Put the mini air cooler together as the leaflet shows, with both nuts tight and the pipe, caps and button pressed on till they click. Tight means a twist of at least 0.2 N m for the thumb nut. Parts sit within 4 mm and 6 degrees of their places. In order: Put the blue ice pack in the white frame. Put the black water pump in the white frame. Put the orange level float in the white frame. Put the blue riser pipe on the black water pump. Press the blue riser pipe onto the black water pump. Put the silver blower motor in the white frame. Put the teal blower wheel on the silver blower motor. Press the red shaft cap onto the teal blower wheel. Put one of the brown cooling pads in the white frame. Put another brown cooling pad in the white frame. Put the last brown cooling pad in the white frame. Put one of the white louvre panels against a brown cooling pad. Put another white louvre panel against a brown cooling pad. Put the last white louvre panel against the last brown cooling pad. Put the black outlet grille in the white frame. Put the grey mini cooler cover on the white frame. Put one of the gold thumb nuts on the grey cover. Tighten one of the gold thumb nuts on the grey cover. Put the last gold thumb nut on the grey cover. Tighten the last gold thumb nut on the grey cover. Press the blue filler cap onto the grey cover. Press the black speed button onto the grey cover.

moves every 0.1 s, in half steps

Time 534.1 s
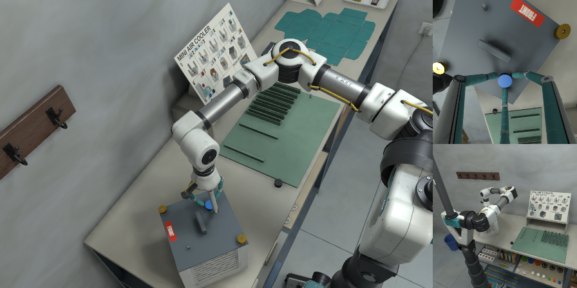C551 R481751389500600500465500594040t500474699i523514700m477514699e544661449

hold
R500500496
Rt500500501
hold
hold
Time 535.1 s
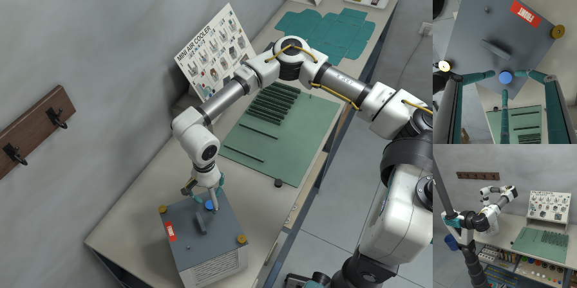C551 R482746389500600500466500594055t500466700i530517700m471517699e545659450

R554474543500522500500e548480546
R567502555500528500500e558492555
R580528566500534500500e573502567
R593540577500540500500
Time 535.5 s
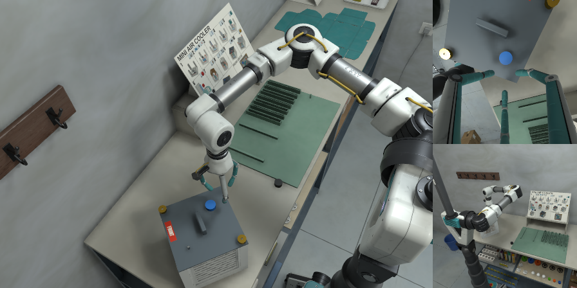C551 R490743397500600500478500598057t500465700i531518700m470517699e555656460

R605548586500544500500
R611552589499546498500
R613554593501546497500
R613554593501548497500e627526565
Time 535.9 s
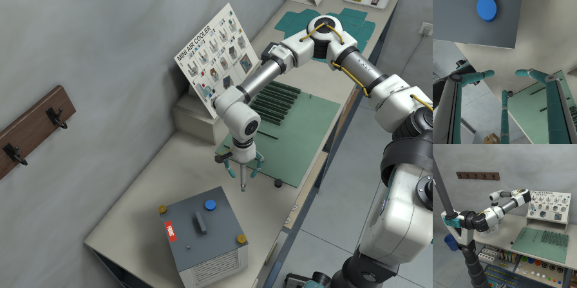C551 R508752412499600500504500600057t500465700i531518700m470517699e574660473

R612552591502548499500e634524556
R612552587500546500500e641522548
R607548578500542500500e634528536
R598546569501538497500
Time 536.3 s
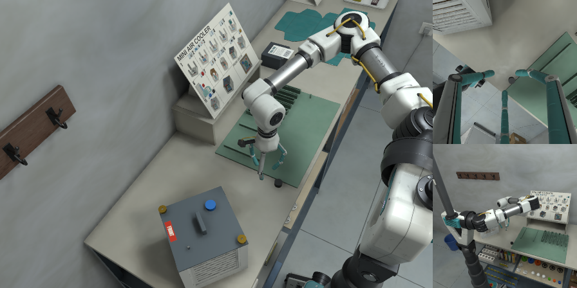C551 R530763430499600500535501594057t500465700i531518700m470517699e597664482

R583552555501530497500
R567564543502524499500
R545582528502516499500
R527594515502510499500
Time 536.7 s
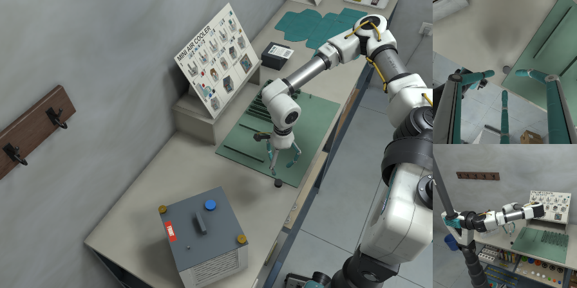C551 R542773439500600500549500587057t500465700i531518700m470517699e612670484

R512604505e489536501
R504604500500502500500e476536497
R501586497
R501564497
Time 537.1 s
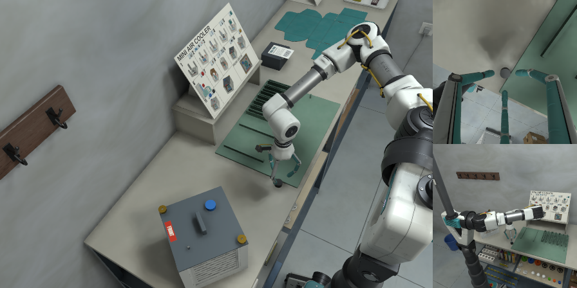C551 R544791440501600500551500586057t500465700i531518700m470517699e607676484

R501534497
R501516497
hold
hold
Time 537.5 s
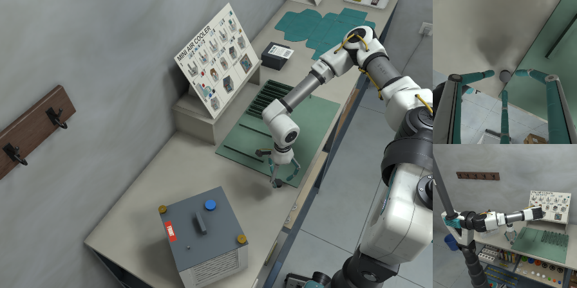C551 R544796440500600500551500586057t500465700i531518700m470517699e606678484

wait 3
R501496497
hold
hold
R501506497t500506500i496497500m504498500
R501514497
R501524497t500506500i495497500m504498500
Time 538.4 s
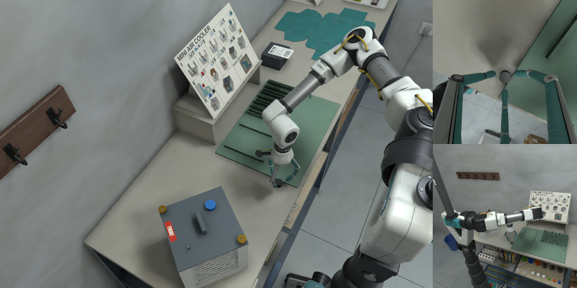C551 R544797440500600500551500586049t500470700i528516700m473516699e606679484

R501526497t500506500i495498500m504498500
R501522497t500506500i495498500m504498500
R501514497t500506500i495498500m504498500
R501506497t500506500i496497500m504498500
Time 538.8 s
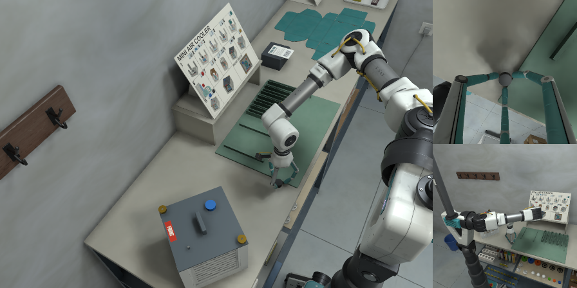C551 R544801440500600500551500586036t500478700i522513700m477513699e604681483

R501504497t500506500i496497500m504498500
Rt500502500i496497500m504498500
Rt500500499i499500500m504497500
Rt500503499i498499499m501499500
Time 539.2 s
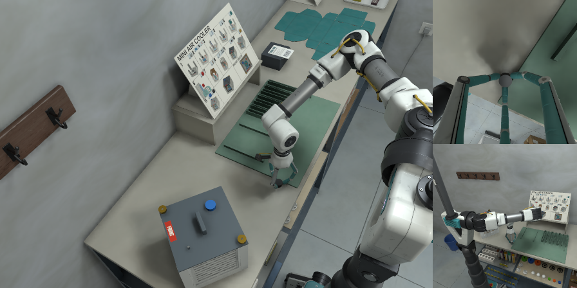C551 R544802440500600500551500586030t500480700i519511700m481511700e604681483

Rt500509497i492495497m507496497
Rt500514496i485491495m513493495
R501494497t500512497i487492496m511494496
R502474499
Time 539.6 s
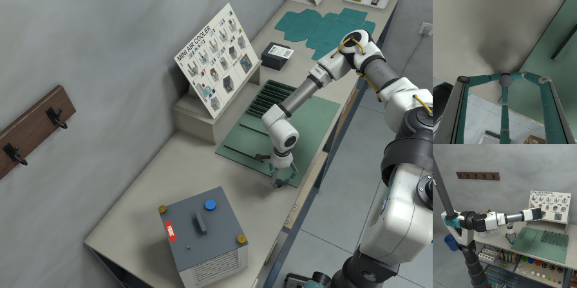C551 R544802440500600500551500586027t500482699i518510699m482511699e604681483

R502448499
R502412499i487492495m512493496
R500386496t500513496i485491494m514492495e540452506
R495372491500502500500t500512496m514491495e536450503
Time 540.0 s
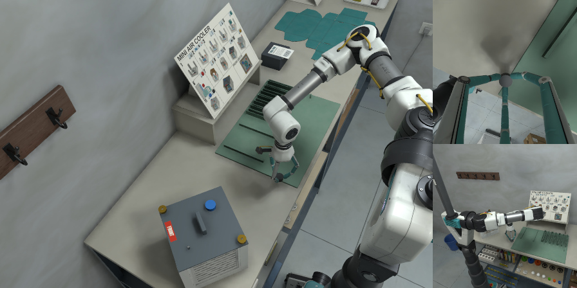C551 R544790440500600500551500586027t500483699i518511699m482511699e609676484

R489370483500506500500t500513496i484490494m515491495
R474380469500514500500t500514496i483489494m517490494
R458392452501524497500
R438412434501534497500e421460489
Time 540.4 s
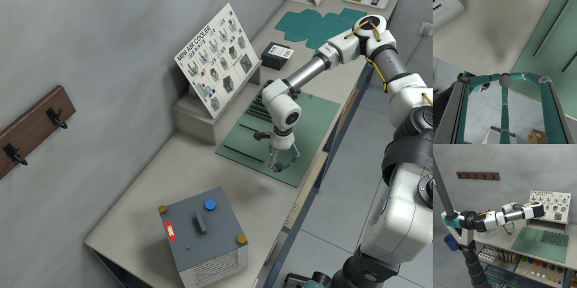C551 R540769436499600500557500582026t500483699i517511699m482511699e609668484

R423428419501542497500i483488494e393462479
R410440403500550500500e379464471
R403444394500556500500e368470459
R397444388500560500500e367470450
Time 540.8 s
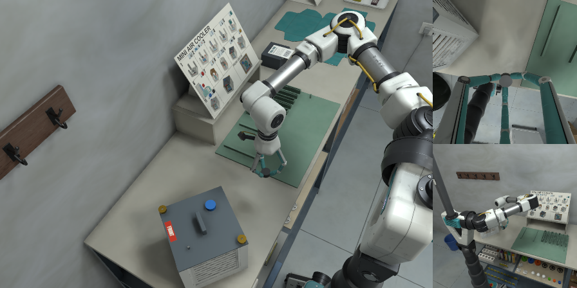C551 R526758422500600500578500563026t500483699i518510699m482511699e587661479

R398442385500560500500e370468439
R400444384499560503500e380468431
R401442383499560503500
R400444384499562503500
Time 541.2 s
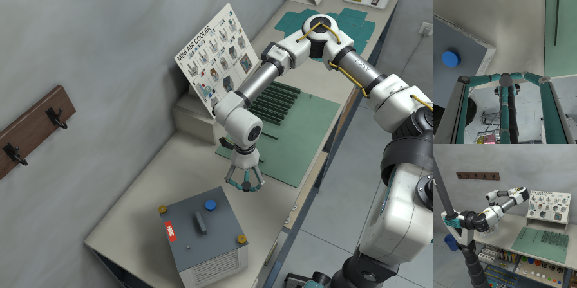C551 R508748402500600500595500532026t500483699i518510699m482511699e564656467

R400442384500562500500
R400444384500562500500
R401442383500560500500
R401444383501560502500e418472388
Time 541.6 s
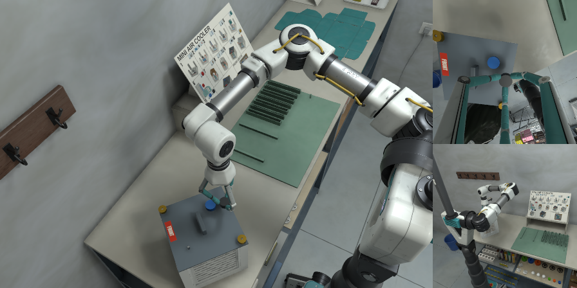C551 R490739383501600500600499495026t500483699i518510699m482511699e546651449

R402444385499560503500e426472383
R409448393499556503500
R419454403499550503500
R432470419501542502500
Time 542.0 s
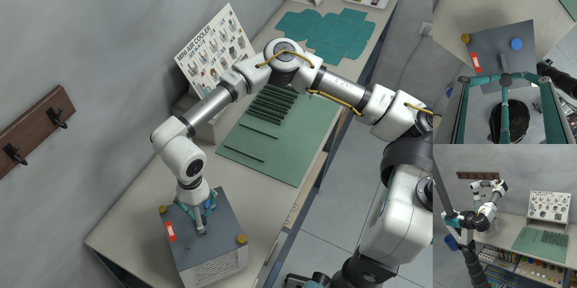C551 R474730364501600500592499462026t500483699i518510699m482511699e534647429

R443486433501536502500
R460518452501526502500
R474548469499516503500
R489572483
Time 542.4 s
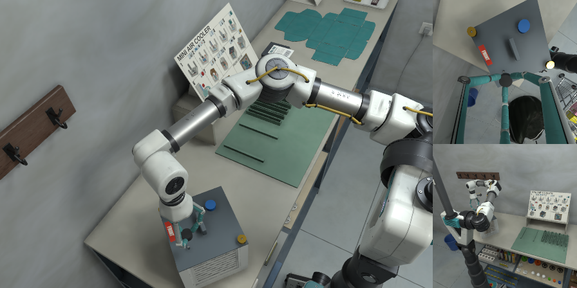C551 R466730356501600500585499447026t500483699i518510699m482511699e528649417

R496578493
R501564497
R503546496
R503524496
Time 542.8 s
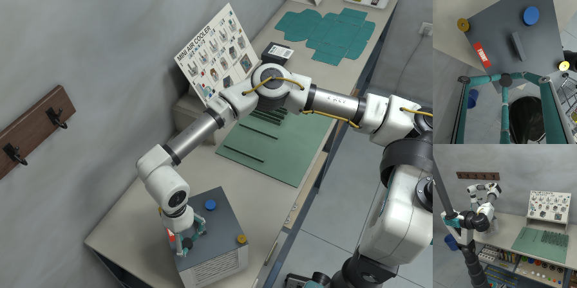C551 R464742354500600500584500445026t500483699i518510699m482511699e527655417

R502512499
hold
hold
hold
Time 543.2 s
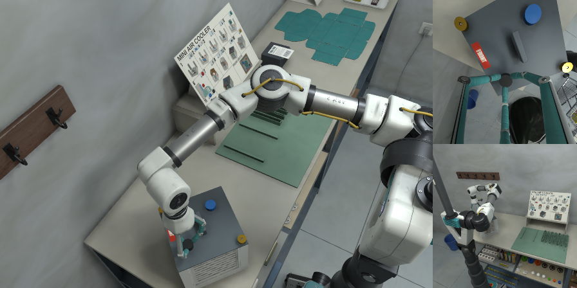C551 R464745355500600500584500446026t500483699i518510699m482511699e527656417

R499500498500502500500
R498504501
R498506501
R500506500
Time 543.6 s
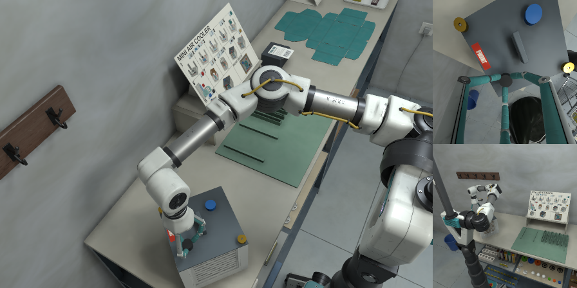C551 R464746355500600500583500445026t500483699i518510699m482511699e527657417

R502504499t500513496i482489493m518491494
R503506496
R503508496
R501510497
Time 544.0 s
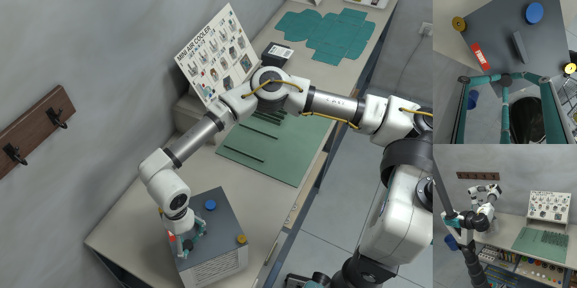C551 R464747355500600500583500445026t500483699i518510699m482511699e526657417

R501508497
hold
hold
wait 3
R501502497i483490494m516490494
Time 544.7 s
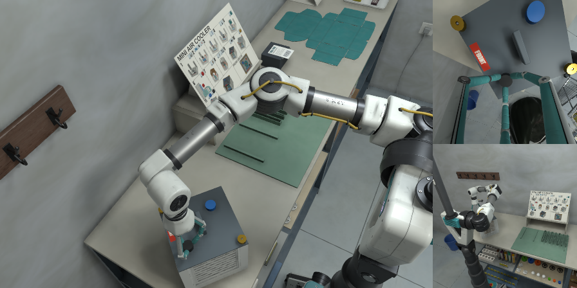C551 R464748355500600500583500445026t500483699i518510699m482511699e526658417

R501508497
R501512497t500512497i484490494m515491495
R503512496t500511497
R501512497
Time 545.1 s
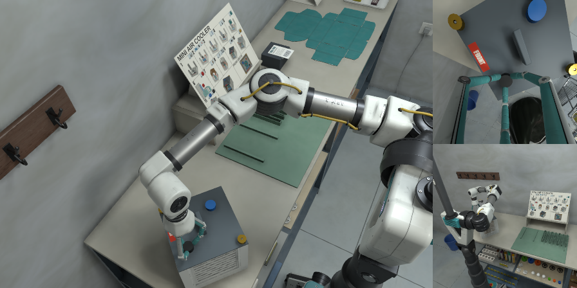C551 R464750355500600500583500445026t500483699i518511699m482511699e526659417

R502512499t500510497i486490495m514492495
R502514499i486491495
Ri487492496m512493496
R501504497i486491495m513493496
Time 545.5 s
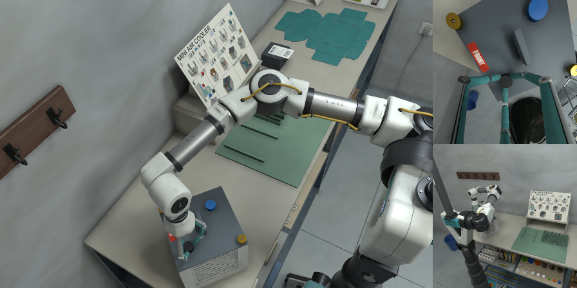C551 R464751355500600500583500445025t500483699i517510699m483511698e526660417

R501496497t500511497i485490495m514492495
R502490499i484490494m515492495
R502486499
Rt500507499i489493497m510494497
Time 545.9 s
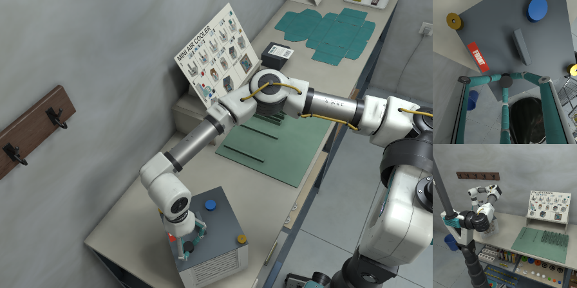C551 R464751355500600500583500445025t500484699i517510699m482511699e526659417

Rt500508498i488492496m511493496
Rm512493496
Rt500507498i489493496m510494497
Rt500505499i492495497m508496498
Rt500503499i495496498m505497498
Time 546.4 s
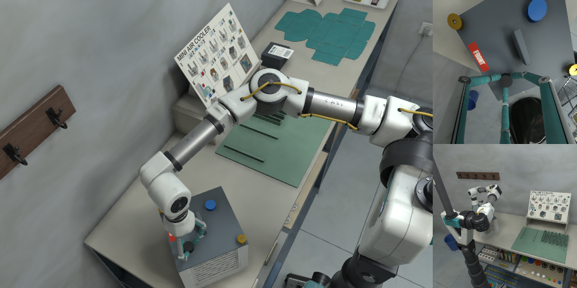C551 R464750355500600500583500445027t500483700i518511700m482512700e526659417

R501496497t500501499i498499499m502499499
R501500497t500500499i501500500m500500499
Rt500499500m499500500
Rt500498500i501501500m499500500
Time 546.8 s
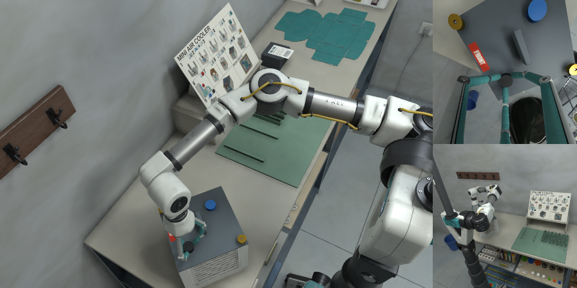C551 R464750355500600500583500445031t500482700i520512700m480513699e526659417

Rt500497500i501501500m498501500
Rt500493500i504503500m495502500
Rt500493500
Ri502501500m498501500
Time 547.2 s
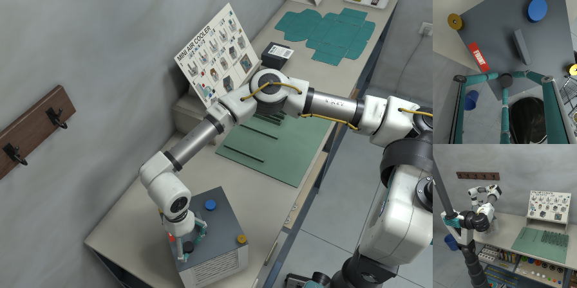C551 R464750355500600500583500445042t500474700i524514700m476515699e526659417

Rm501499500
R504500498m501499500
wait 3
R503474496t500497500i502501499m498501500
R504446495t500491500i507504499m493504500
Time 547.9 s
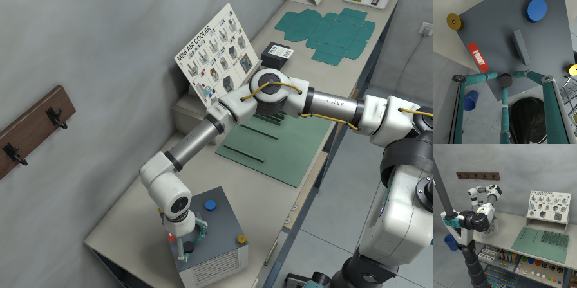C551 R464750355500600500583500445043t500472700i524514700m476514699e526659417

R513406491t500489500i509505500m490506500
R525382486i507504500
R535372481m496502500
R542380477
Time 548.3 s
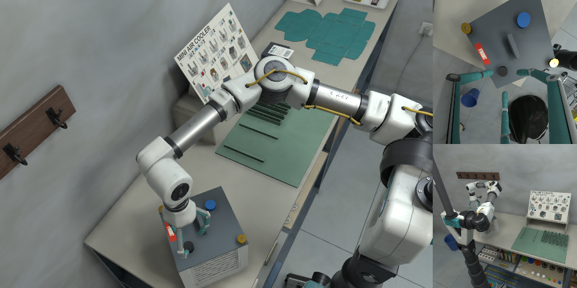C551 R467732354500600500583500445064t500462699i533519699m467519699e529649418

R540404478
R531430481
R518460488
R508482493
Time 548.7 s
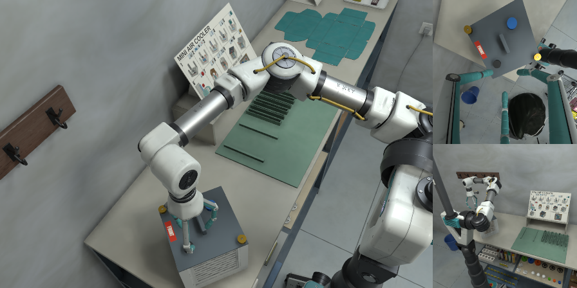C551 R473719351500600500583500445064t500462699i533520699m466519699e531641418

hold
hold
hold
hold
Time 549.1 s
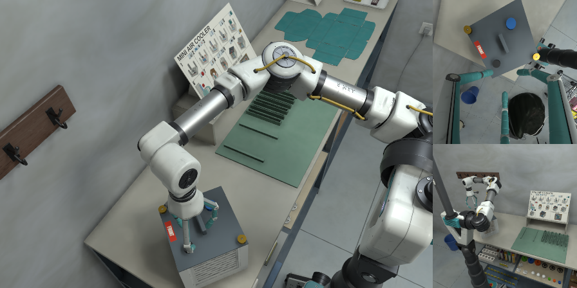C551 R473718351500600500583500445064t500462699i533520699m466519699e531641418

hold
hold
hold
hold
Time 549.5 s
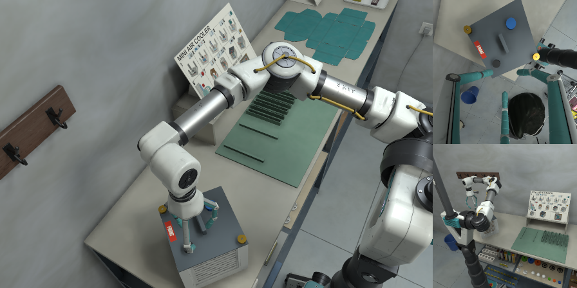C551 R473718351500600500583500445064t500462699i533520699m466519699e531641418

hold
hold
hold
hold
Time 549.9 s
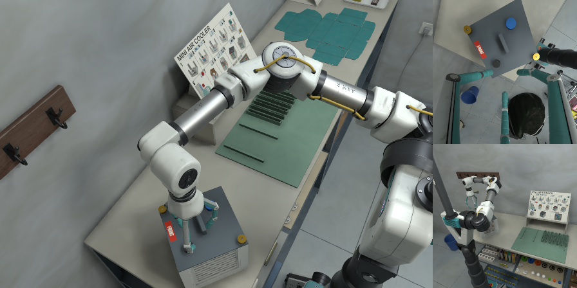C551 R473718351500600500583500445064t500462699i533520699m466519699e531641418

done
